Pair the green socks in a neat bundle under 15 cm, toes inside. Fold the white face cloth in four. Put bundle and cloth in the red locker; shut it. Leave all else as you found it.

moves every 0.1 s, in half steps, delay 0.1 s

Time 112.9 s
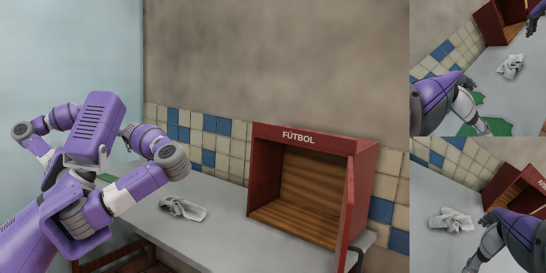C513 R458621576500600500591500542096t515488623i521606624m504606625r487607622e479580504 L402611634500600500409500458096t515512623i521394624m504394625r487393622e312589609

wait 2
Li501500500r500511501
Li502500500m501500500r500542494
Lm502500500r502564467
Li502500500r503552448
Lr503525455
Lr501503475
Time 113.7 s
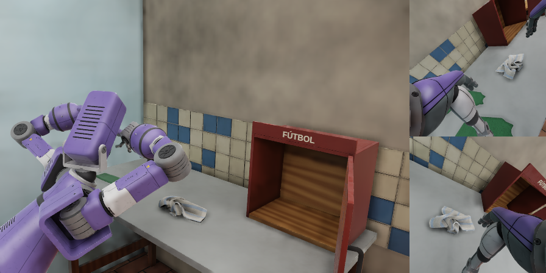C513 R458621576500600500591500542096t515488623i521606624m504606625r487607622e479580504 L402611634500600500409500458096t515512623i523395624m506394625r490459582e312589609

Lr500500492
Lr500500496
hold
Ri501500500r500489501
Ri502500500m501500500r500458494
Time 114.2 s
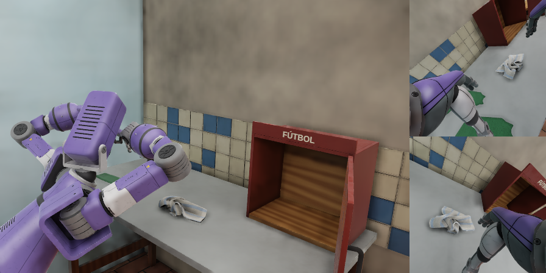C513 R458621576500600500591500542096t515488623i521606624m504606625r487605622e479580504 L402611634500600500409500458096t515512623i524395624m506394625r490460567e312589609

Rm502500500r502436467
Rm502500500r503448447
Ri501500500r502476456
Rr501496478
Rr500499493
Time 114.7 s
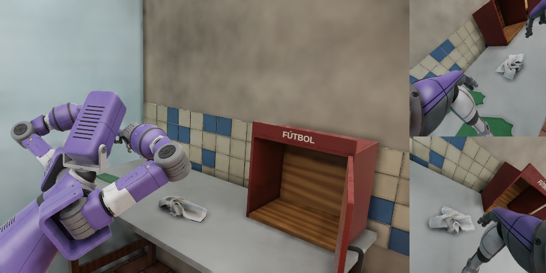C513 R458621576500600500591500542096t515488623i523605624m506606625r490540572e479580504 L402611634500600500409500458096t515512623i524395624m506394625r490460566e312589609

Rr500500495
R500496500 L500496500
R500486500e501494502 L499486498e499494505
R497474499e499486503 L497474499e497484511
R497462499e498474501 L498462501e497472511
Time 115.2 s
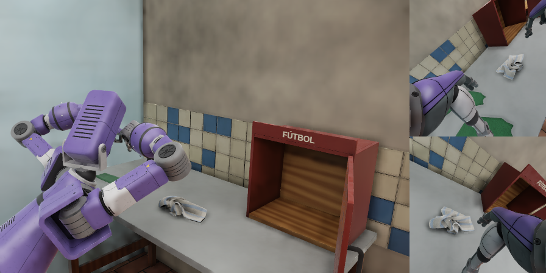C513 R458619576500600500591500542096t515488623i524605624m506606625r490540567e479579504 L402609634500600500409500458096t515512623i524395624m506394625r490460566e312589610

R500454500e496468500 L500454500e500466512
R500450500e495464499 L500450500e503464512
R500454500e495464499 L500454500500500500500e501464509
R500458500e495466499 L500458500e500466507
R500462500e496468498 L500462500e500466507
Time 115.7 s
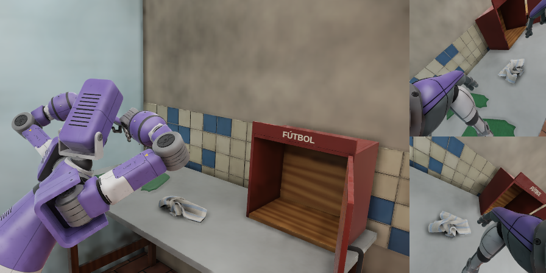C513 R458607576500600500591500542096t515488623i524605624m506606625r490540567e477571504 L402597634500600500409500458096t515512623i524395624m506394625r490460566e312580613

R500464500502500499500e496466498 L500464500e499466505
R500462500e496464498 L500462500e500466507
R500458500e495462499 L500458500e500464507
R500458500e495462499 L500460500e500464507
R500460500e495462499 L502460499502500499500e499464505
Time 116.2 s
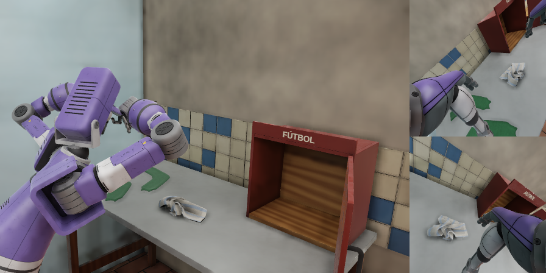C513 R458596576500600501591499542096t515488623i524605624m506606625r490540567e476562503 L402586634500600500409500458096t515512623i524395624m506394625r490460566e313571615

R500460500e495462499 L502460499e500464507
R500456500e495460499 L500456500e501462506
R500456500e495460499 L500456500e501462506
R500458500e495460499 L500458500e502462508
R503460501e496462498 L500460500e501462509
